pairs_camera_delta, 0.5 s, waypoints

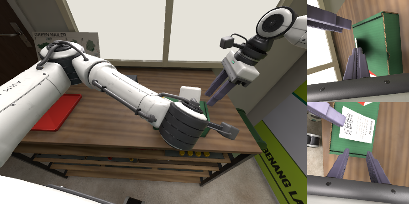R 225 -16 456, -26 65 72, 18 -70 69, 46. L 137 14 427, 35 -9 93, -11 98 14, 0. Base. Camera 460, 0 -71 -71

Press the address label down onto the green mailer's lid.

R: position x=-83 y=+16 z=+37 rotation rx=-0.1 ry=+0.1 rz=-0.1 | L: position x=-3 y=+41 z=+17 rotation rx=-0.1 ry=+0.0 rz=+0.0 | base forward=+0 left=+0 turn_left=+0.0
